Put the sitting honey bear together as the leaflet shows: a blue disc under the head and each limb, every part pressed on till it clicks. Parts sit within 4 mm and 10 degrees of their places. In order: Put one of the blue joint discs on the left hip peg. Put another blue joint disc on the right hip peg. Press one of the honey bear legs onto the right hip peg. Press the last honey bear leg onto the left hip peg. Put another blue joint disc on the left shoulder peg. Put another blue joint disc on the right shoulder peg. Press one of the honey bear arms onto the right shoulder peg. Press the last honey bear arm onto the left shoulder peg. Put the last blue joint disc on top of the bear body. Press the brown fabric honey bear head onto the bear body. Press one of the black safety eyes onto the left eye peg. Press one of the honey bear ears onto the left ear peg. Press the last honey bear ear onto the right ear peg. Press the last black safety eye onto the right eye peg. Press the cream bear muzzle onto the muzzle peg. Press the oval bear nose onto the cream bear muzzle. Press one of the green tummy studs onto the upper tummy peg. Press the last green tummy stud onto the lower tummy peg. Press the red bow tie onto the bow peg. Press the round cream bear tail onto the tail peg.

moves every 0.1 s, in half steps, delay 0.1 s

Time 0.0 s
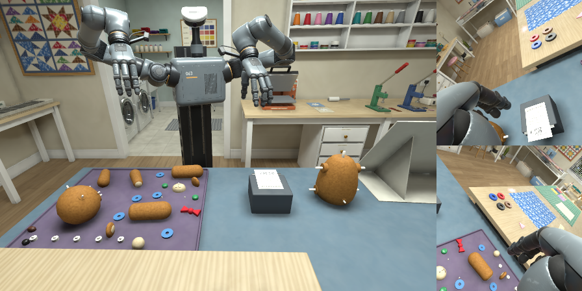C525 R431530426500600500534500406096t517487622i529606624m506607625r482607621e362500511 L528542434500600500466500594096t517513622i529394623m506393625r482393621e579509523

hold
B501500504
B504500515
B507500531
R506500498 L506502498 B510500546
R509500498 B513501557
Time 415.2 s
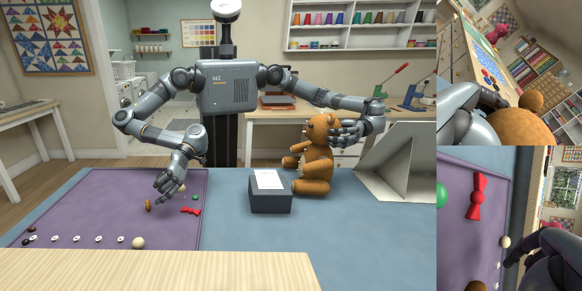C525 R452602385421557479526500403036t517510624i527582625m506544575r487540566e405570461 L592566420401501515515498599096t516520619i528407626m506402626r483408622e632562525

Li500529499m499515500r497504500
Li500529499m499515500r497504500
Ri500502500m500500501 Li500528499m499515500r497504500
Rt500495501i501508501m500501512 Li500528499m499515500r497503500
Rt500486500i501514500m500513532 Li500528499m499515500r497503500
Rt500481499i502519499m500542546 Li500528499m499515500r497503500
Rt500482498i502517498m500555537 Li500528499m499515500r497504501
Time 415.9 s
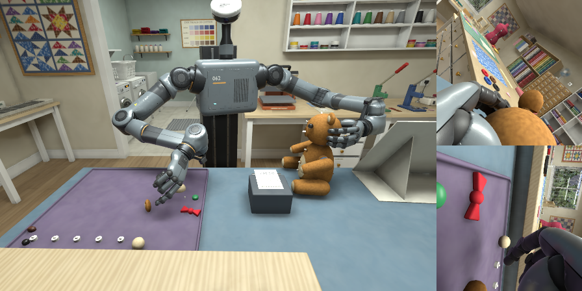C525 R452602385421557479526500403046t517505625i527590626m506545589r487540566e405570461 L592566420401501515515498599096t516520619i528407626m506402626r483408621e632562525

Rm500549517 Li500528499m499515500r497503501
Rt500496499m500528502 Li500528499m499515500r497504500
Li500528499m499515500r497506500
Li500528499m499515500r497506500
Li500529499m499515500r497504500
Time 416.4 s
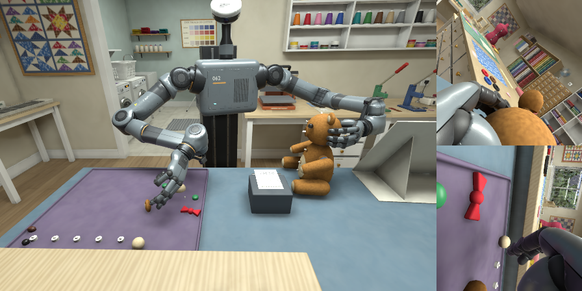C525 R452602385421557479526500403096t517487622i529605624m506606625r487540566e405570461 L592566420401501515515498599096t516520619i528407626m506402626r483408622e632562525

R497494500506494498500t500505502i499494501m500495500 Li500529499m499515500r497504500
R494484500513482494500t500510502i499489501m500489500 Li500528499m499515500r497504500
R490478501519466489500t500511501i499490500m500489499 Li500528499m499515500r497503500
R484478500528454484500t500511501i499493499m500489500 Li500528499m499515500r497503500
R480480498534448482500t500508500i499493499m500488500 Li500528499m499515500r497503500
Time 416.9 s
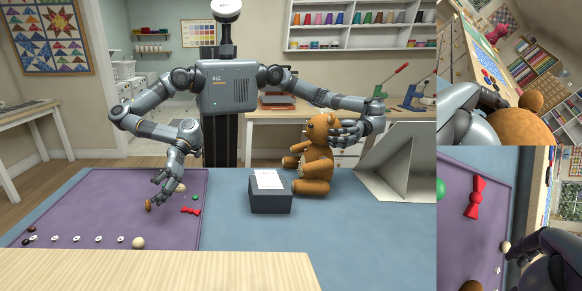C525 R451599385427563474539507408084t517495623i528594626m506597625r487540566e399563464 L592566420401501515515498599096t516520619i528407626m506402626r483408622e632562525

R479484497536446480500t500504499i499489500m500488500 Li500529499m499515500r497504501
R482488497534446482500t500503498i499489500m500488500 Li500528499m499515500r497504501
R483490496531448481500t500508499i499489500m500488500 Li500528499m499515500r497505500
R482492494531452481500t500511500i499490500m500493500 Li500528499m499515500r497506500
R479492491530454483500t500512500i500495500m500495500e506442500 Li500529499m499515500r497506500
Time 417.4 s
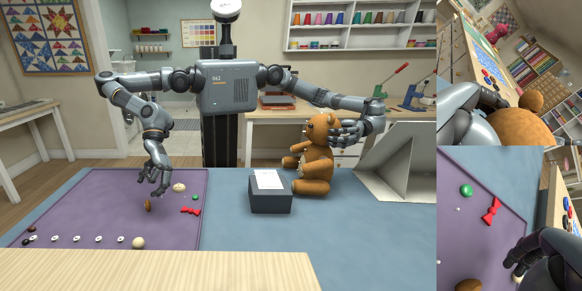C525 R446596384455583467580521444057t517506624i527580625m506579625r487540566e388531475 L592566420401501515515498599096t516520619i528407626m506402626r483408622e632562525

R478494490528456484500t500501500i500499500m500499500e500514494 Li500529499m499515500r497504500
R477498491533452483500t500503499i500497499m500496499e502558477 Li500529499m499515500r497504500
R479500491536448480500t500502500i500498500m500498500 Li500528499m499515500r497504500
R484506493536446480500t500505500i500499500 Li500528499m499515500r497504500
R485510492537444482500t500505500 Li500528499m499515500r497503500
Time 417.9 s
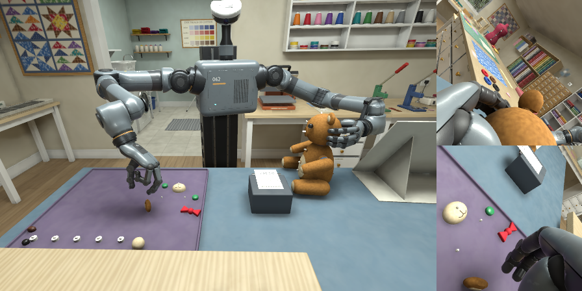C525 R442596383483596479598516491041t517515623i526573624m506573624r487540566e389533471 L592566420401501515515498599096t516520619i528407626m506402626r483408622e632562525

R489514493532454486500i500498500m500498500 Li500528499m499515499r497503500
R495518497523466491500t500501500i500500499m500501500 Li500528499m499515500r497503501
R497514500513480494500t500501500i500501500m500501500 Li500528499m499515500r497503501
Ri500501500m500501500 Li500528499m499515500r497505500
Li500528499m499515500r497506500
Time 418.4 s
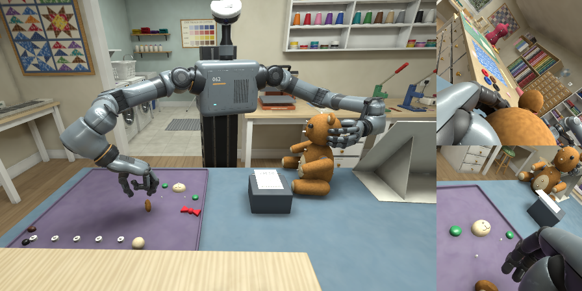C525 R440599382501600500595500530037t517520623i526573624m506573625r487540566e398548456 L592566420401501515515498599096t516520619i528407626m506402626r483408622e632562525

Li500528499m499515500r497506500
R500502500e502490499 Li500529499m499515500r497504500e497492500
R510516505 Li500529499m499515499r497504500
R520536512500498503500 Li500528499m499515499r497504500
R519550513 Li500528499m499515500r497504500
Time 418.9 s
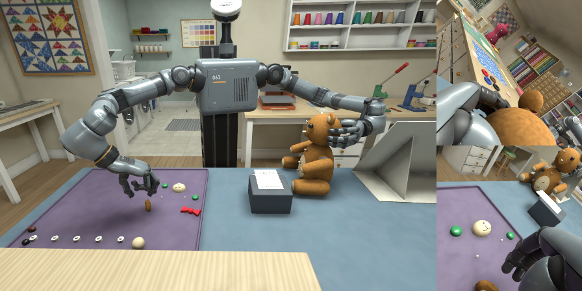C525 R440600382500600500595500530037t517520623i526573624m506573625r487540566e398547456 L592566420401501515515498599096t516520619i528407626m506402626r483408622e632561525

R511552507 Li500528499m499515500r497504500
R505544503 Li500529499m499515500r497503500
R501530502 Li500528499m499515500r497503500
R500514500 Li500528499m499515500r497503500
R500504500 Li500528499m499515500r497503501
